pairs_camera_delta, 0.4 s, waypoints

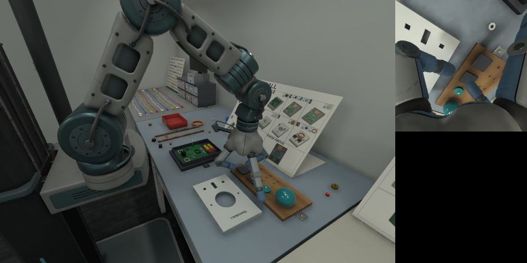R 138 129 578, 0 87 49, 97 -12 21, 33, tips 0 -26 127, 124 0 139, 0 26 127, -124 0 139. Base. Camera 1224, -2 -89 -45

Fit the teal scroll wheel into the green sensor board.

position x=+66 y=+34 z=-36 rotation rx=+0.0 ry=+5.3 rz=+1.9 grip=-1 thumb thumb_x=+0 thumb_y=+0 thumb_z=+0 index index_x=+0 index_y=+0 index_z=+0 middle middle_x=+0 middle_y=+0 middle_z=+0 ring ring_x=+0 ring_y=+0 ring_z=-1 | base forward=+0 left=+0 turn_left=+0.0
